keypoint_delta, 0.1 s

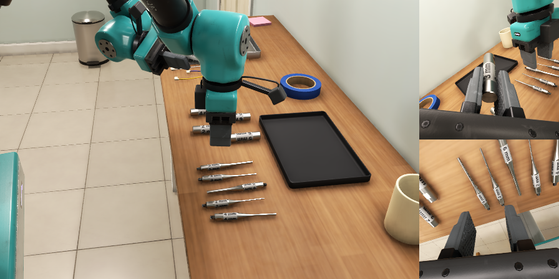R 25 438 667, 0 100 1, -5 1 -100, 42. L -48 356 833, 86 0 -51, -44 50 -74, 18. Camera 545, 0 56 83, 100 -1 0

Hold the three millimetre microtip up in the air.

R481532488492500500509500501 L501500500503495506496504493
